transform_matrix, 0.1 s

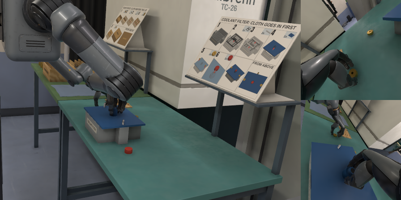R 413 71 909, 1 1 -100, 72 70 2, 27, tips 17 22 124, 25 67 125, 6 65 125, -14 59 121. L 466 376 825, 1 0 -100, -100 -1 -1, 36, tips 17 -22 123, 26 -74 124, 6 -75 124, -15 -76 121. Base. Camera -104 -1200 1366, 46 84 -28, 89 -45 10
right matrix: -0.697 0.717 0.013 0.413 0.717 0.697 0.011 0.071 -0.001 0.017 -1.000 0.909; gripper: 0.027; thumb: 0.017 0.022 0.124; index: 0.025 0.067 0.125; middle: 0.006 0.065 0.125; ring: -0.014 0.059 0.121
left matrix: 0.006 -1.000 0.008 0.466 -1.000 -0.006 -0.005 0.376 0.005 -0.008 -1.000 0.825; gripper: 0.036; thumb: 0.017 -0.022 0.123; index: 0.026 -0.074 0.124; middle: 0.006 -0.075 0.124; ring: -0.015 -0.076 0.121
base: 0.000 0.000 0.000

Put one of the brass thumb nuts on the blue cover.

right matrix: -0.697 0.717 0.014 0.413 0.717 0.697 0.012 0.071 -0.001 0.019 -1.000 0.910; gripper: 0.012; thumb: 0.021 0.054 0.113; index: 0.023 0.043 0.116; middle: 0.006 0.055 0.121; ring: -0.013 0.059 0.121
left matrix: 0.007 -1.000 0.008 0.465 -1.000 -0.007 -0.005 0.375 0.005 -0.008 -1.000 0.819; gripper: 0.042; thumb: 0.017 -0.017 0.123; index: 0.026 -0.077 0.125; middle: 0.006 -0.076 0.124; ring: -0.016 -0.076 0.121
